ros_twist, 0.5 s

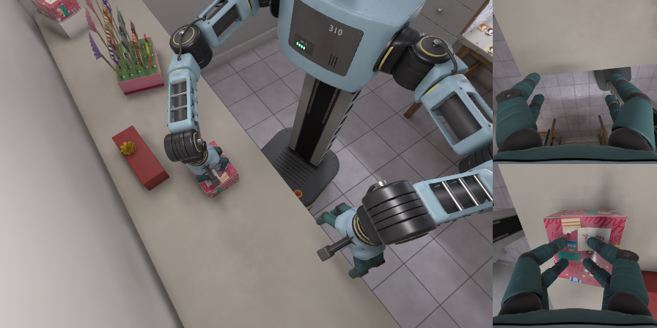R 501 -54 940, -27 0 -96, 93 -27 -26, 27, tips 19 -18 131, 19 25 132, -19 20 131, -19 -18 131. L 488 338 1113, 0 0 -100, -36 -93 0, 100, tips 19 58 131, 19 -58 131, -19 -58 131, -19 58 131. Base. Camera 683 261 1680, -31 -30 -90, -67 75 -2

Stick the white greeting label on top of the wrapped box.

right_twist: {linear: {x: -0.001, y: 0.000, z: 0.001}, angular: {x: 0.00, y: 0.00, z: 0.00}}
right_gripper: {position: 0.036}
right_thumb: {thumb_x: 0.000, thumb_y: 0.000, thumb_z: 0.000}
right_index: {index_x: 0.000, index_y: -0.014, index_z: 0.000}
right_middle: {middle_x: 0.000, middle_y: 0.000, middle_z: 0.000}
right_ring: {ring_x: 0.000, ring_y: 0.000, ring_z: 0.000}
left_twist: {linear: {x: 0.000, y: 0.000, z: 0.000}, angular: {x: 0.00, y: 0.00, z: 0.00}}
left_gripper: {position: 0.100}
left_thumb: {thumb_x: 0.000, thumb_y: 0.000, thumb_z: 0.000}
left_index: {index_x: 0.000, index_y: 0.000, index_z: 0.000}
left_middle: {middle_x: 0.000, middle_y: 0.000, middle_z: 0.000}
left_ring: {ring_x: 0.000, ring_y: 0.000, ring_z: 0.000}
cmd_vel: {linear: {x: 0.000, y: 0.000}, angular: {z: 0.000}}
